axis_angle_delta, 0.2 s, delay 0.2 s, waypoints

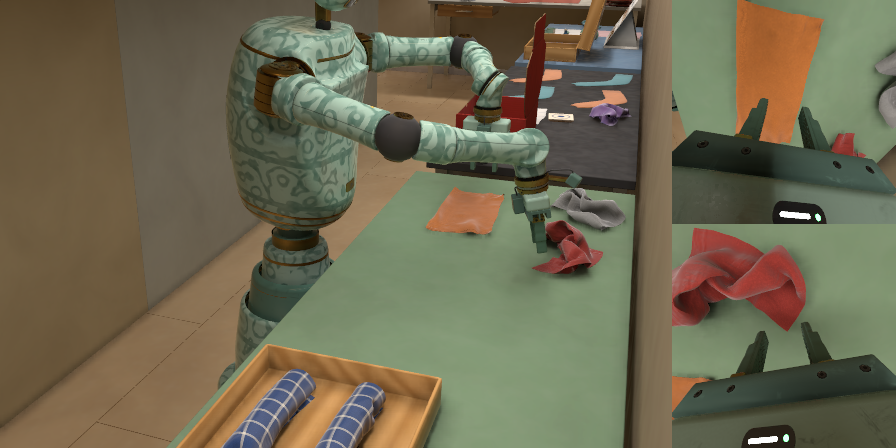R 640 -160 862, 19 4 -98, 28 -96 1, 47. L 462 152 921, 0 0 -100, 100 -3 0, 44. Base. Camera 751 -1709 1512, -32 87 -38, 94 35 0

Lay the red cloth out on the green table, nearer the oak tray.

right position: 2.2 -0.1 -1.2; rotation: 0.09 -0.21 -0.97 7.7
left position: 0.0 0.1 0.0; rotation: 0.05 -0.97 0.22 0.3
base: 0.0 0.0 0.0
